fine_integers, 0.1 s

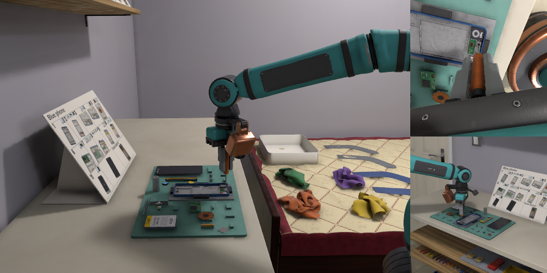R 560 -157 891, 0 0 -100, -86 -51 0, 15. Base. Camera 538 821 1274, 8 -95 -29, -100 -8 -1
55994,-15660,89120,27326,-15500,67,1494,0,0,0

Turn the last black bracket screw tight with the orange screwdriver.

56074,-15886,89205,30243,-8436,4,49,-1,12,0
